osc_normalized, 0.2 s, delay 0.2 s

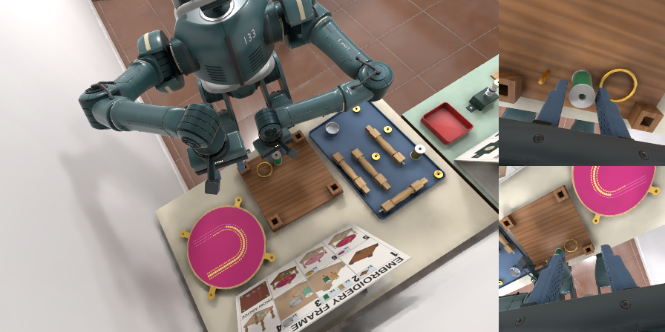R 489 -93 347, 0 0 -100, 0 -100 0, 48. L 360 32 66, 2 0 -100, 24 -97 0, 37. Base. Camera 785 -4 982, -42 -6 -91, 27 95 -18

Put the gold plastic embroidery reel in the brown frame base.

[0.000, 0.000, 0.000, 0.000, 0.000, 0.000, 0.12, 0.000, 0.001, 0.081, 0.001, -0.001, 0.014, 0.25, 0.000, 0.000, 0.000]
